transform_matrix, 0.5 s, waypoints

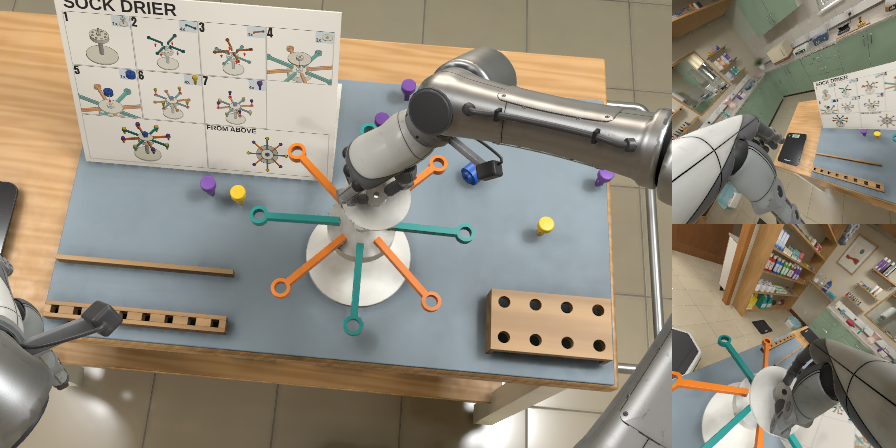R 517 -459 239, 0 -1 -100, 39 92 0, 11, tips 17 32 122, 18 70 123, 7 48 68, -11 46 60. L 560 -49 483, 0 0 -100, -100 0 0, 104, tips 9 10 133, 25 -112 135, 6 -113 135, -11 -113 131. Base. Camera 258 -165 1165, 27 -23 -94, -64 -77 1
right matrix: -0.920 0.391 0.005 0.517 0.391 0.920 -0.006 -0.459 -0.006 -0.003 -1.000 0.239; gripper: 0.011; thumb: 0.017 0.032 0.122; index: 0.018 0.070 0.123; middle: 0.007 0.048 0.068; ring: -0.011 0.046 0.060
left matrix: 0.001 -1.000 -0.002 0.560 -1.000 -0.001 0.002 -0.049 -0.002 0.002 -1.000 0.483; gripper: 0.104; thumb: 0.009 0.010 0.133; index: 0.025 -0.112 0.135; middle: 0.006 -0.113 0.135; ring: -0.011 -0.113 0.131
base: 0.000 0.000 0.000

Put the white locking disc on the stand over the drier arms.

right matrix: -0.955 0.295 -0.003 0.519 0.295 0.955 -0.001 -0.437 0.002 -0.002 -1.000 0.220; gripper: 0.000; thumb: 0.017 0.039 0.120; index: 0.019 0.064 0.121
left matrix: 0.000 -1.000 -0.001 0.559 -1.000 0.000 0.001 -0.049 -0.001 0.001 -1.000 0.483
